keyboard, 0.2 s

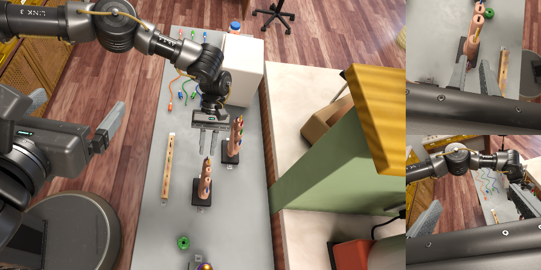R -148 318 231, 15 37 92, 99 -4 -15, 110. L 92 692 359, -3 73 -68, -100 0 5, 21. Camera 863, 10 85 51, 99 -11 0

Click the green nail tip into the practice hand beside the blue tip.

L> a36 f1 w6
